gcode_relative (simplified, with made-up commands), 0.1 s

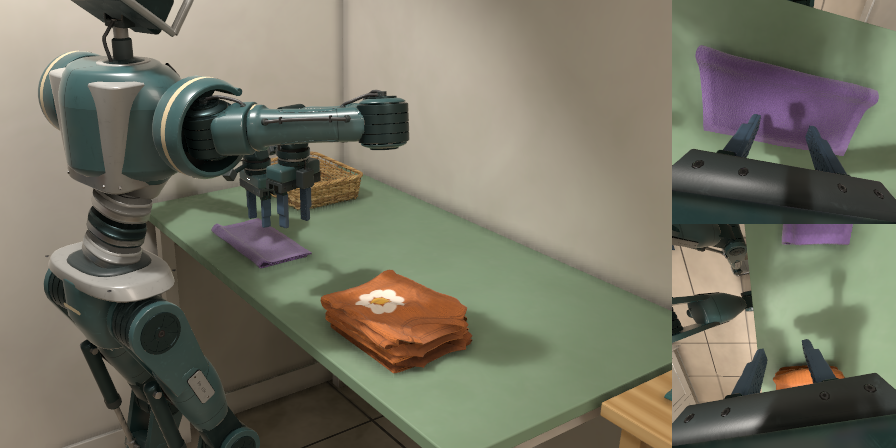R 275 -200 982, 0 0 -100, 100 -1 0, 50. L 415 81 870, 0 0 -100, 24 97 0, 64. Base. Camera -793 -1355 1579, 67 65 -36, 69 -72 -1

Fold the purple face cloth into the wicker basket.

T2 G91 G1 X0.2 Y-0.7 Z-4.3 A0.0 B0.0 C-0.2 S67.2
